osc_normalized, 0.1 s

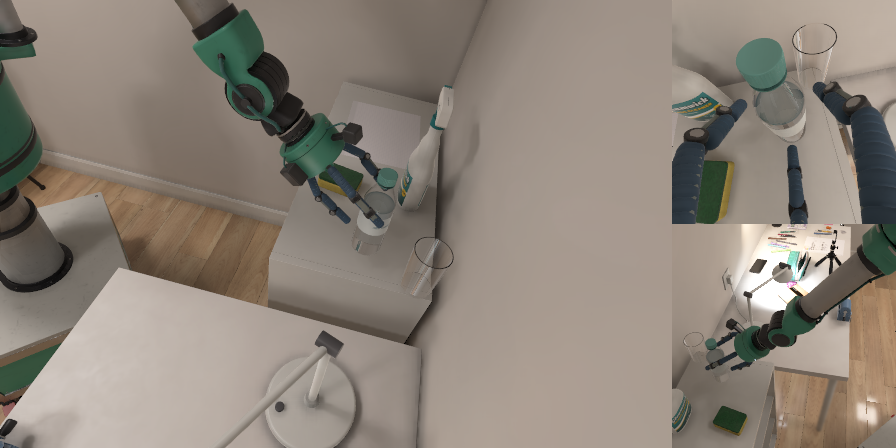R 687 680 107, 52 53 -67, 85 -36 37, 100. Camera 1034 287 619, -50 45 -74, 54 83 15

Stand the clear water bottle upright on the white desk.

[0.000, 0.000, 0.000, 0.000, 0.000, 0.000, 0.06]
